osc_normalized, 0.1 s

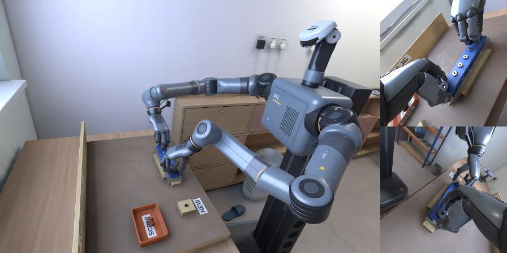R 598 -151 103, 1 1 -100, -30 95 1, 32, tips 17 22 123, 26 71 124, 6 71 124, -13 40 67. L 563 35 100, -2 -1 -100, -96 28 2, 33, tips 17 -22 124, 26 -71 125, 6 -71 124, -13 -40 66. Base. Camera 711 678 637, -25 -85 -46, -97 22 12

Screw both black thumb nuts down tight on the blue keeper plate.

[0.000, 0.000, 0.000, -0.008, -0.003, 0.238, 0.41, 0.000, 0.006, 0.000, 0.000, 0.009, 0.000, 0.000, 0.006, 0.000, 0.000, 0.000, 0.000, -0.001, 0.002, -0.001, 0.001, -0.005, 0.237, 0.43, 0.000, -0.006, 0.000, 0.000, 0.000, 0.000, 0.000, 0.000, 0.000, 0.000, 0.000, 0.000, 0.000, 0.000, 0.000]
